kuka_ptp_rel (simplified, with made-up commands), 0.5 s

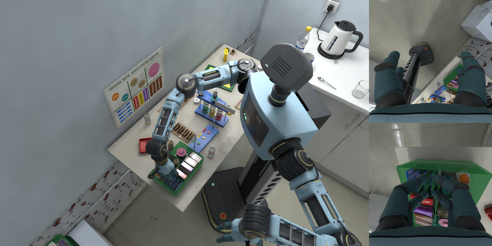R joints 88 4 -108 62 -67 68 -77, 491 48 81, -17 22 -96, 60 -75 -28, 5, tips 19 -11 131, 19 10 131, -19 10 131, -19 -11 131. L joints 116 96 -87 123 -75 115 10, 322 400 319, 0 -1 -100, 94 -34 0, 112, tips 19 66 131, 19 -66 131, -19 -66 131, -19 66 131. Torso joints 820. Base. Camera 546 508 1190, -15 -55 -82, -97 24 1

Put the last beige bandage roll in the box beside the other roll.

R: PTP_REL {A1 2.38, A2 0.96, A3 1.10, A4 2.05, A5 0.68, A6 1.71, A7 1.29}
R: GRIP(6.9)
